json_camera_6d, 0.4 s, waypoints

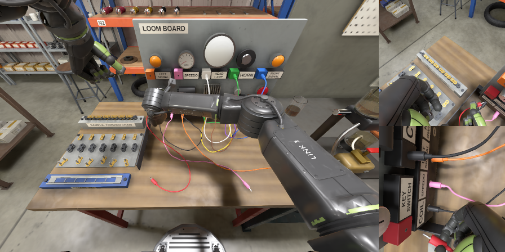R -178 -69 634, -68 -21 71, 50 58 65, 1, tips 18 35 106, 19 56 108, 6 46 62, -10 44 55, -22 42 50. L -206 -142 400, 47 41 78, 85 2 -52, 11, tips 18 -28 107, 18 -65 108, 7 -44 74, -10 -40 66, -22 -39 59. Base. Head 0 47. Camera 545, 0 -68 -73
{"right": {"position": [-0.178, -0.069, 0.634], "rotation": [0.545, -0.787, 0.287, 0.495, 0.579, 0.647], "gripper": 0.001, "thumb": [0.018, 0.035, 0.106], "index": [0.019, 0.056, 0.108], "middle": [0.006, 0.046, 0.062], "ring": [-0.010, 0.044, 0.055], "little": [-0.022, 0.042, 0.050]}, "left": {"position": [-0.206, -0.142, 0.400], "rotation": [0.232, -0.912, 0.339, 0.854, 0.023, -0.520], "gripper": 0.011, "thumb": [0.018, -0.028, 0.107], "index": [0.018, -0.065, 0.108], "middle": [0.007, -0.044, 0.074], "ring": [-0.010, -0.040, 0.066], "little": [-0.022, -0.039, 0.059]}, "base": [0.000, 0.000, 0.000], "head": [0.000, 0.821]}

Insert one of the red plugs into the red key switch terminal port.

{"right": {"position": [-0.178, -0.082, 0.645], "rotation": [0.550, -0.786, 0.284, 0.494, 0.580, 0.648], "gripper": 0.000, "thumb": [0.019, 0.042, 0.103], "index": [0.021, 0.049, 0.104], "middle": [0.006, 0.046, 0.062], "ring": [-0.011, 0.043, 0.056], "little": [-0.022, 0.042, 0.050]}, "left": {"position": [-0.206, -0.142, 0.399], "rotation": [0.232, -0.912, 0.339, 0.854, 0.024, -0.520], "gripper": 0.011, "thumb": [0.018, -0.028, 0.106], "index": [0.018, -0.065, 0.108], "middle": [0.007, -0.044, 0.074], "ring": [-0.010, -0.040, 0.065], "little": [-0.021, -0.039, 0.059]}, "base": [0.000, 0.000, 0.000], "head": [0.002, 0.821]}
